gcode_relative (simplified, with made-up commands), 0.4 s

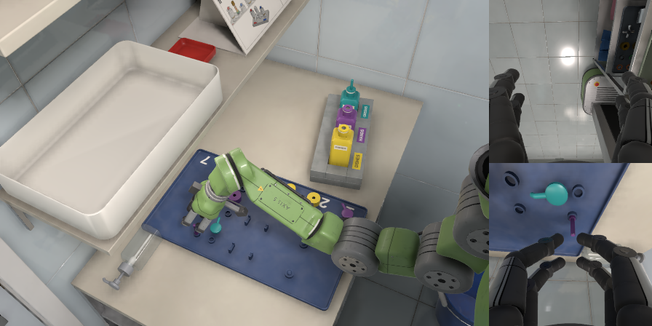R 666 -115 928, 47 12 -87, -25 97 0, 16, tips 18 -16 147, 18 16 147, -18 16 146, -18 -16 146. L 468 361 883, 0 0 -100, 0 -100 0, 126, tips 18 74 147, 18 -74 147, -18 -74 147, -18 74 147. Base. Camera 189 321 1873, 37 -52 -77, -86 -51 -7

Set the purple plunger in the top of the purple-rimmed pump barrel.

T1 G91 G1 X1.3 Y6.8 Z-2.1 A0.0 B0.0 C0.0 S15.9
